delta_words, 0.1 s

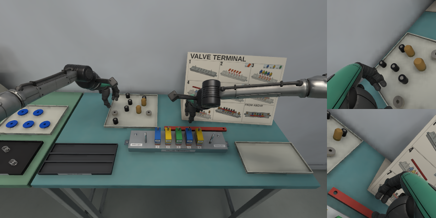R 126 451 445, 0 100 -1, 0 1 100, 23, tips 15 28 125, 23 66 125, 6 66 126, -10 41 66, -22 39 60. L -209 452 524, 0 100 0, -26 0 -97, 38, tips 15 -21 124, 24 -73 125, 7 -73 125, -10 -40 66, -21 -39 59. Base. Camera 535, 3 68 73, 100 -4 0

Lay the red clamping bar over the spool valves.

R right 29 down 21 away 4 tipaway 0 open 1t500500500i500500500m500500500r500500500l500500500 L right 1 tipaway 0t500500500m500501500r500500501l500500501 B500500500
